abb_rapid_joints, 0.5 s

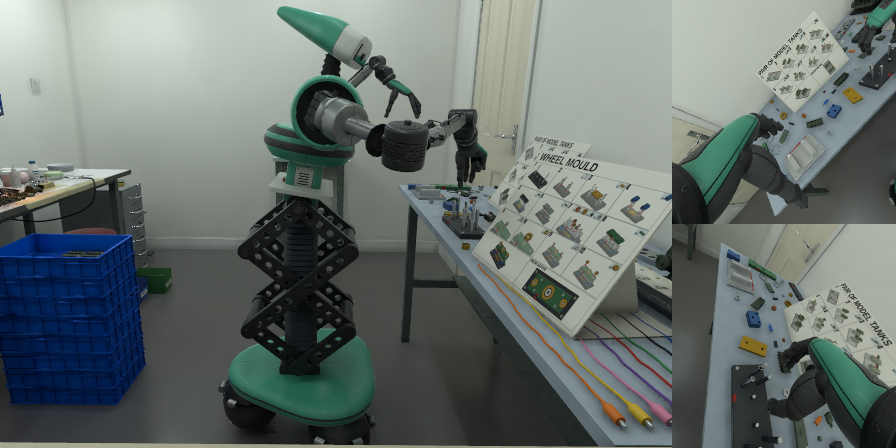R joints 75 57 -65 119 80 -59 3, 473 -85 945, 4 6 -100, 56 82 7, 56, tips 15 12 124, 24 82 125, 7 82 125, -10 40 66, -21 39 60. L joints 135 105 -83 131 103 -91 15, 337 350 1126, 1 0 -100, -97 26 -1, 96, tips 15 12 123, 21 -106 124, 4 -106 125, -13 -107 122, -28 -104 102. Torso joints 222. Base. Camera 65 -1418 1164, 1 97 -26, 100 -1 2
T_ROB_R: MoveAbsJ [75.5,57.4,-65.3,119.2,79.6,-58.9,3.3], vmax, fine, tool0;
T_ROB_R: g_MoveTo 55.6;
T_ROB_R: Set_thumb [14.7,11.6,124.3];
T_ROB_R: Set_index [24.0,82.0,125.4];
T_ROB_R: Set_middle [6.6,82.4,124.9];
T_ROB_R: Set_ring [-10.2,40.1,66.2];
T_ROB_R: Set_little [-21.1,38.7,59.8];
T_ROB_L: MoveAbsJ [135.0,105.2,-82.8,131.4,102.8,-91.2,14.9], vmax, fine, tool0;
T_ROB_L: g_MoveTo 96.0;
T_ROB_L: Set_thumb [15.1,12.0,123.1];
T_ROB_L: Set_index [21.1,-105.7,124.2];
T_ROB_L: Set_middle [4.0,-106.2,125.3];
T_ROB_L: Set_ring [-12.5,-106.9,121.5];
T_ROB_L: Set_little [-28.1,-104.4,102.2];
Set_torso [221.9];
Set_base [0.0,0.0,0.0];

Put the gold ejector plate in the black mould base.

T_ROB_R: MoveAbsJ [79.2,34.2,-70.9,101.7,78.7,-62.0,-5.0], vmax, fine, tool0;
T_ROB_R: g_MoveTo 55.4;
T_ROB_R: Set_thumb [14.8,12.2,124.3];
T_ROB_R: Set_index [24.0,81.5,125.4];
T_ROB_R: Set_middle [6.6,81.8,124.8];
T_ROB_R: Set_ring [-10.3,40.2,66.2];
T_ROB_R: Set_little [-20.8,38.7,59.9];
T_ROB_L: MoveAbsJ [135.0,105.3,-82.8,131.5,102.8,-91.2,14.9], vmax, fine, tool0;
